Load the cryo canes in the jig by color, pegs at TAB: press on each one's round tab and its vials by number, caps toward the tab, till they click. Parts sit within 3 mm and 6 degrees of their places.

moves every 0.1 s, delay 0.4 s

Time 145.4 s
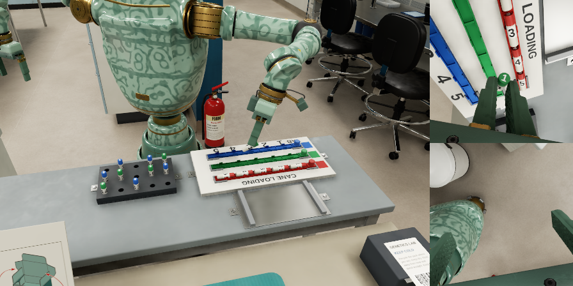C535 R319625538500600500408500540110e323531598 L530629436466593485480477405011e573579513

L538517513508487513500
L531515511507488513500
L521512508507490512500
L512508504505492510500
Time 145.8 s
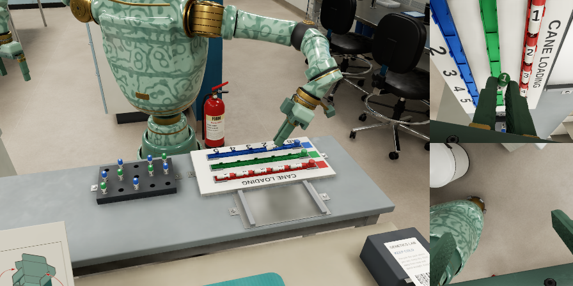C535 R319625538500600500408500540110e323530598 L548634442449585488501486401011e574582520

L506504502503494506500
hold
hold
hold
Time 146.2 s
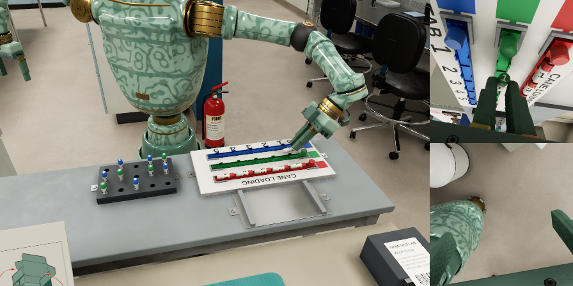C535 R319625538500600500408500540110e323530598 L558639445437576487517498402011e574583520

L500505500501500500500
L501510500
L500509500
L499507500
